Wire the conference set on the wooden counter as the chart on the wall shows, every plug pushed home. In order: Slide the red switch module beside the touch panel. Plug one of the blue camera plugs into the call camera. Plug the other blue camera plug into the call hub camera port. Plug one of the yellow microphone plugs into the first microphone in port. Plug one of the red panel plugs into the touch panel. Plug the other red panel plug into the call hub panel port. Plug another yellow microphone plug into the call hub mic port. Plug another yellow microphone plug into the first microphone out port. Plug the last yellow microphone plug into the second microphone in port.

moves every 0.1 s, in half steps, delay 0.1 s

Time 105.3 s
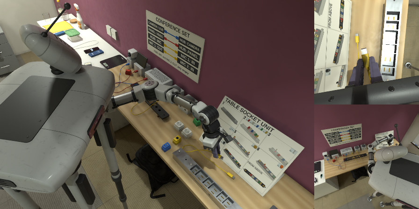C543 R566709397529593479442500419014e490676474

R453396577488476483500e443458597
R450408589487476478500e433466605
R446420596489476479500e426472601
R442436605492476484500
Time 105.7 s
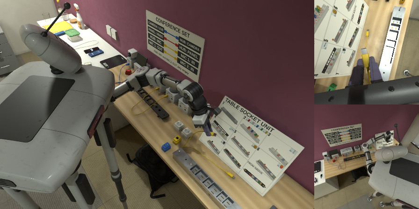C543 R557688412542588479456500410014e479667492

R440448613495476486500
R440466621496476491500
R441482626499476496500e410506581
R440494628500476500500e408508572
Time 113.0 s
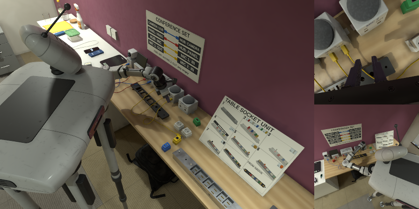C543 R517727506533594509524500403024e417696536

R522508409498556500500e541510491
R522508411498556500500e544506490
R520510410500558500500
R520510410500558500500
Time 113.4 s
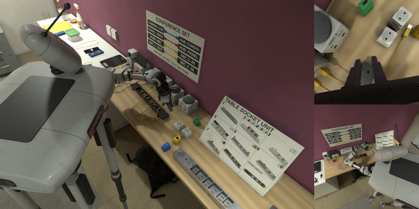C543 R521728488534594495485500401024e425698534

R522512411498556500500
R522518411498554500500
R520524416500550500500e552512480
R516528426500542500500e546510480
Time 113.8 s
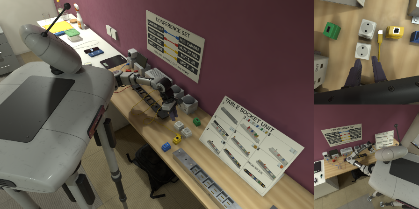C543 R526731470529594482447500415024e437701530

R512528441500528500500
R510522459
R506514477498504500500
hold
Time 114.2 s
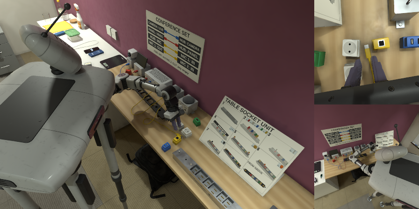C543 R529737457525594476431500428024e446703527

hold
hold
R500514500
R500532498502502499500
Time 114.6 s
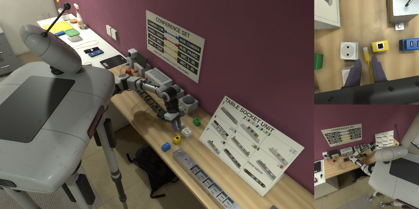C543 R529737456525594475430499428024e446704526

R500546498
R500550500
R500542500
R500530500
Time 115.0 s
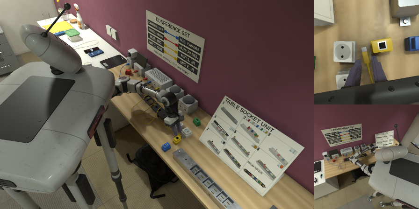C543 R529747456525594476430500429024e445708526

R500514500
Re498496501
hold
R500500500500500500476
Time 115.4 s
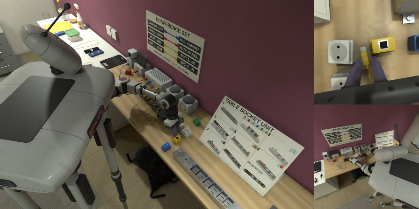C543 R529749456525594476430501429024e444711526

hold
hold
hold
hold
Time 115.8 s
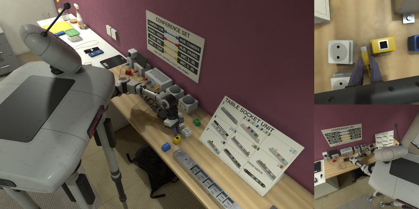C543 R529749456525594476430501429014e444710526

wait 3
R497486503
R493470504
R487452509500496500500
R485442513500490502500
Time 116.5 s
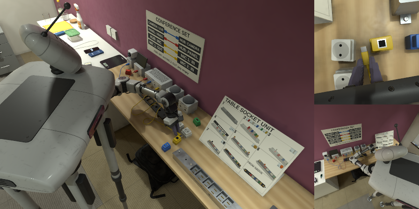C543 R528745456525594476430501429014e444709526

R479440520500476502500e485464513
R475444525500464500500e475462517
R473452537500452500500e467466519
R473464545500446500500e463474518
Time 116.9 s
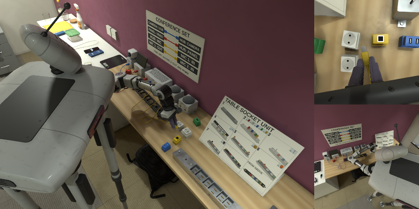C543 R523734461529594481445500417014e441702529

R482480557500444500500e461484517
R491496564500444500500e466490512
R498504567500444502500e470494511
R502504568500444500500e475492508
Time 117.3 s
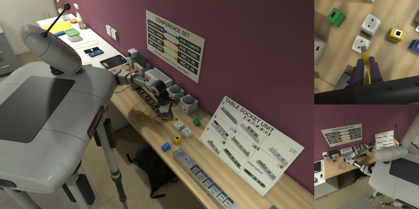C543 R520730472534594493481500402014e433699532

R501504570500442500500e478490507
R500500570500442500500
R498500569500444500500
R498500567502444500500
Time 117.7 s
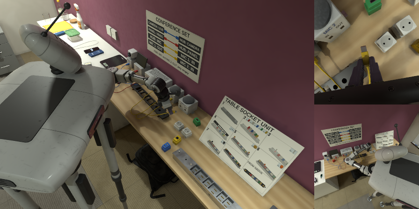C543 R520731486534594507522499402014e428697533

R502508566502446500500
R506520561500452500500e496498501
R511538550500466500500
R516546537500480500500
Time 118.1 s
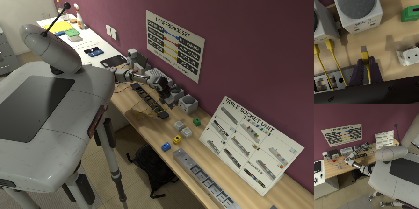C543 R521734500529594518554499416014e427696534

R515544522
R511530513500496500500
R505516503
hold
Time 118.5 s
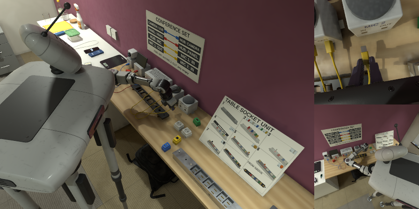C543 R523741504527594520560499420014e427700534

hold
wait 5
R508502500500500502500
R516504502497500503500
R521506505497500503500
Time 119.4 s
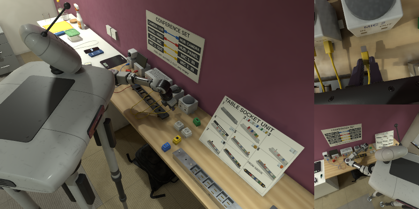C543 R524742504527594520560499420014e428700533

R523506508497500503500
R518504509
R517502508
R513500507
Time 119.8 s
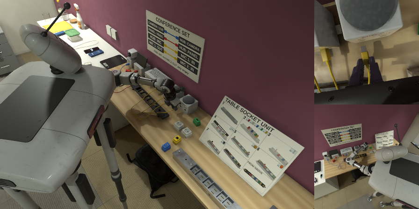C543 R528743505525595518560499420014e432701532

R511500507
R509500506
R508500508
R510500509
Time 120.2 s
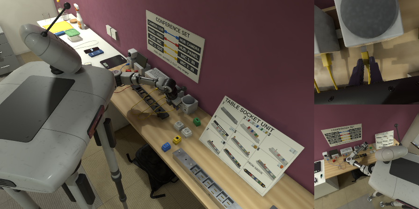C543 R530743506525595518560499420014e433701532

R512500509e504494499
R514500510e509490498
R514500510
R516502512
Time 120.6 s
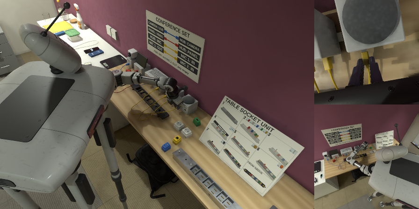C543 R532743508524596517560499420014e434700531

R519502515
hold
hold
R507500506
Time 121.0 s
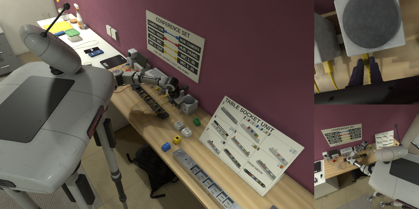C543 R533743509523596517560500420014e436700531

R503500503
hold
R503500503
hold
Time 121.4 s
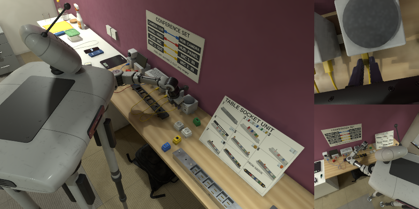C543 R533743509524596517560500420014e435700531

hold
R503500503500500498513
hold
hold
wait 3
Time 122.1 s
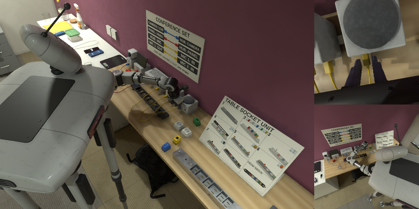C543 R533743509525595517560499420027e435700531

R497494497
R491482494
R481462487500500498500
R468444478502500499500
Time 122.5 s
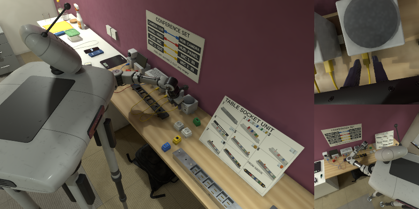C543 R533742508525595517560499420027e435699531

R455434466502500499500e482464508
R444432458502500499500
R441436457502500499500
R446444460502500499500
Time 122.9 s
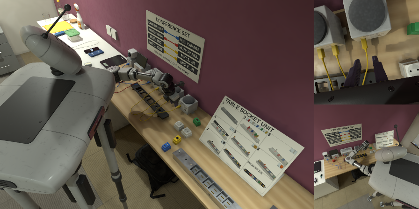C543 R524729502526595519560499420027e431693533

R458458469e483470504
R470472478500500500500e485466503
R482484488500500500500e489474502
R491494494
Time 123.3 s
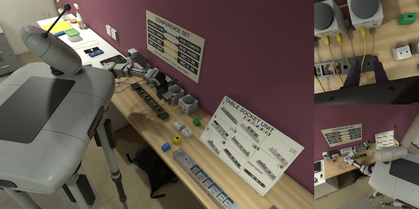C543 R515720495527594520560500420027e427687534

R498500500
hold
hold
hold
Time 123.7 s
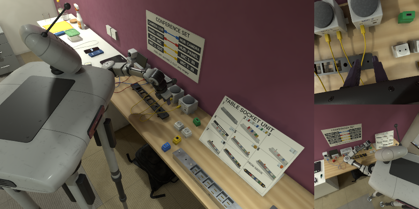C543 R514719495527594520560500420027e426686534

hold
hold
hold
hold
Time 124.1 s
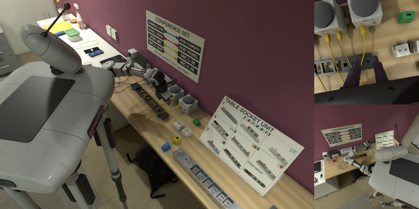C543 R514719495527594520560500420027e426686534

hold
hold
hold
hold
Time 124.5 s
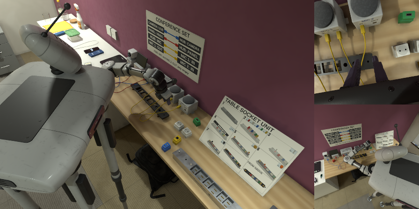C543 R514719495527594520560500420027e426686534

done
